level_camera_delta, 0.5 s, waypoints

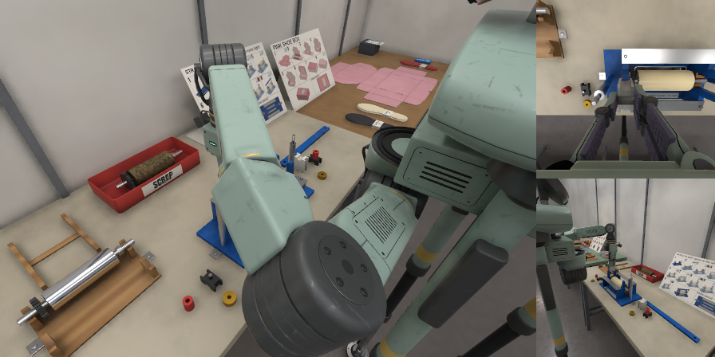R -66 403 459, 1 100 0, 60 0 80, 23. Base. Camera 1385, 2 65 76, 100 -3 0

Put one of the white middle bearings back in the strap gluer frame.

R500535500500500500490 B500500500
